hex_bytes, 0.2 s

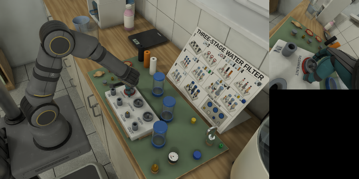R -29 766 729, 0 100 0, 4 0 100, 56, tips 13 6 104, 17 75 105, 3 74 105. Base. Camera 822, 0 72 69, 100 1 0

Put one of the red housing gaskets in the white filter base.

8008008008008008002778027B3800801830800800835800800800800
